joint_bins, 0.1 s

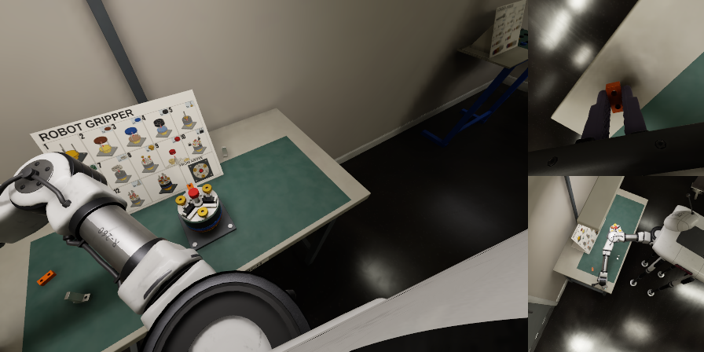R joints -28 96 -103 89 96 -77 52, 428 532 891, 1 0 -100, 89 -45 1, 15. Torso joints 684. Base. Head -21 51. Camera 241 -27 1470, 59 -22 -78, -36 -93 0

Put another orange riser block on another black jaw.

140 134 132 141 133 127 128 1 127 128 128 128 128 128
